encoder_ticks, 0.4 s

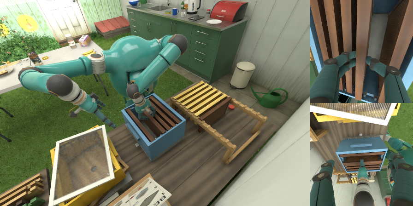R joints 108 88 -68 102 -54 89 30, 451 -249 1059, -9 36 -93, -97 -22 1, 126, tips 0 -75 146, 12 74 146, -12 74 146. L joints 136 21 -109 90 -59 72 7, 402 -41 889, -6 23 -97, 24 -94 -24, 16, tips 0 17 144, 12 -16 146, -12 -16 146. Torso joints 426. Base. Camera 933 -159 1528, -68 21 -70, 37 93 -8
3277,3052,1274,3207,1435,3066,2384,126,0,-75,146,12,74,146,-12,74,146,3592,2290,810,3077,1373,2872,2130,16,0,17,144,12,-16,146,-12,-16,146,426,0,0,2048

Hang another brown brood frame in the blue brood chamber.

3278,3050,1274,3206,1435,3066,2384,126,0,-75,146,12,74,147,-12,74,146,3578,2288,803,3081,1359,2854,2136,2,0,13,143,12,-13,145,-12,-13,145,426,0,0,2048
